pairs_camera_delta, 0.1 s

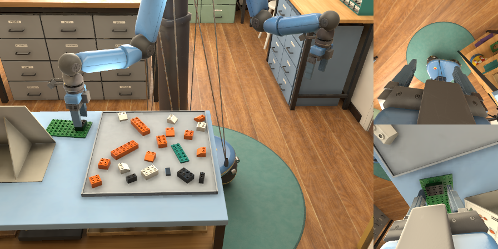R -396 -23 1318, -2 80 60, -7 60 -80, 55. L 544 -223 1499, -2 80 60, -74 39 -55, 94. Base. Camera 1698, 2 -80 -60

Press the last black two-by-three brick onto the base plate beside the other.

R: position x=+31 y=-1 z=-26 rotation rx=+0.1 ry=-2.4 rz=-1.8 grip=+8 | L: position x=+0 y=+0 z=+0 | base forward=+0 left=+0 turn_left=+0.0
